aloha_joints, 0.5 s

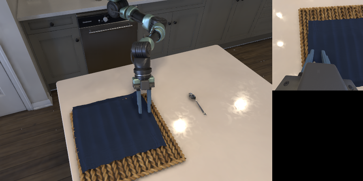R joints -27 87 79 73 -71 -78 -32, 672 -99 57, 41 -9 -91, -22 -98 0, 26. Torso joints 536. Camera 1150 -335 666, -67 28 -69, 38 93 1
[-0.474, 1.521, 1.383, 1.265, -1.240, -1.365, -0.559, 0.32, 0.536]

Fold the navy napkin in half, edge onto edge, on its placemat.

[-0.302, 1.563, 1.357, 1.309, -1.395, -1.674, -0.882, 0.48, 0.537]
